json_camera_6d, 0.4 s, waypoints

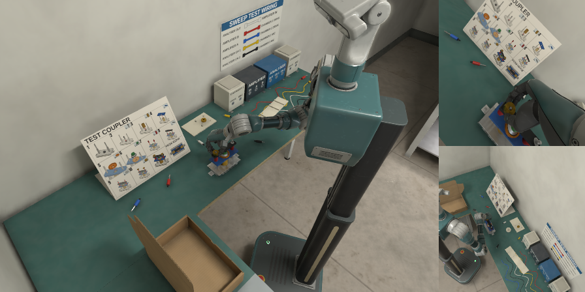R -16 26 1332, -1 70 72, -87 -36 34, 20, tips 14 28 124, 24 63 125, 6 64 125, -10 43 56, -22 42 51. Base. Camera 1113, 0 -69 -72
{"arm": {"position": [-0.016, 0.026, 1.332], "rotation": [-0.500, 0.615, -0.609, -0.866, -0.364, 0.343], "gripper": 0.020, "thumb": [0.014, 0.028, 0.124], "index": [0.024, 0.063, 0.125], "middle": [0.006, 0.064, 0.125], "ring": [-0.010, 0.043, 0.056], "little": [-0.022, 0.042, 0.051]}, "base": [0.000, 0.000, 0.000]}

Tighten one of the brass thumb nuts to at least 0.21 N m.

{"arm": {"position": [-0.017, 0.026, 1.331], "rotation": [-0.941, 0.237, -0.241, -0.338, -0.680, 0.651], "gripper": 0.005, "thumb": [0.020, 0.061, 0.111], "index": [0.021, 0.047, 0.119], "middle": [0.006, 0.048, 0.118], "ring": [-0.010, 0.042, 0.056], "little": [-0.022, 0.042, 0.051]}, "base": [0.000, 0.000, 0.000]}
